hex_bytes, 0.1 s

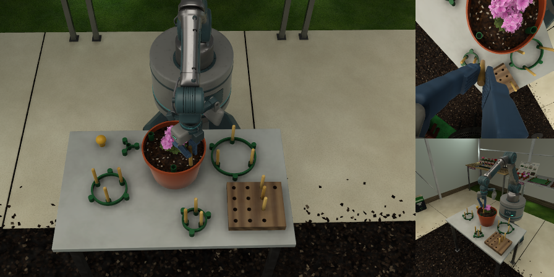R -27 1349 911, 1 100 0, 77 -1 64, 10. Base. Camera 1657, 1 82 58, 100 -2 0

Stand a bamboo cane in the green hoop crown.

90877A7C5806804800FF4800800800
